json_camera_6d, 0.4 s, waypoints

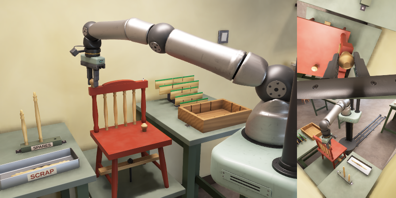R -243 -70 1225, -5 94 34, -75 -26 61, 28. Base. Camera 585, -1 -95 -30
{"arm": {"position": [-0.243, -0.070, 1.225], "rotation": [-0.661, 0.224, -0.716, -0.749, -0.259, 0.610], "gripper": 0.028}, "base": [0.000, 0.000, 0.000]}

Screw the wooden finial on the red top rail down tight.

{"arm": {"position": [-0.243, -0.070, 1.225], "rotation": [-0.997, -0.074, 0.023, 0.047, -0.338, 0.940], "gripper": 0.022}, "base": [0.000, 0.000, 0.000]}
